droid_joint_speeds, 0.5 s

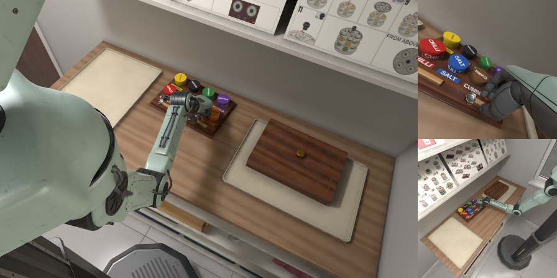R joints -44 19 77 -16 -62 27, 557 411 56, 0 0 -100, 94 34 0, 18, tips 19 37 149, 31 72 150, 8 76 150, -14 52 68. Torso joints 820. Base. Camera 124 -249 1075, 34 44 -83, 84 -54 5

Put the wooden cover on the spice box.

[0.38, -0.03, 0.29, 0.28, -0.18, -0.48, 0.67, 0.003, -0.021, 0.000, 0.000, 0.027, 0.000, 0.000, 0.019, 0.000, 0.000, -0.003, 0.020, 0.000, 0.000, 0.000, 0.000]
